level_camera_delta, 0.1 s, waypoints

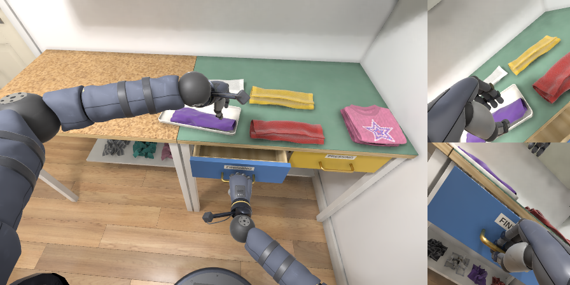R 76 711 365, 3 82 57, 4 -57 82, 0, tips 15 44 123, 22 51 125, 4 47 123, -12 50 122, -27 57 110. L 27 450 481, 13 98 14, -28 17 -94, 31, tips 15 -24 124, 21 -69 125, 4 -69 126, -12 -70 121, -28 -72 110. Base. Head 5 52. Camera 1401, 0 79 62, 100 0 0

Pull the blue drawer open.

R500500470496500501500t503528485i497482491m501494496r500495498l501495499 L500499499500500500501t500500500i500500500m500500499r499500500l500500500 B500500500 E497498
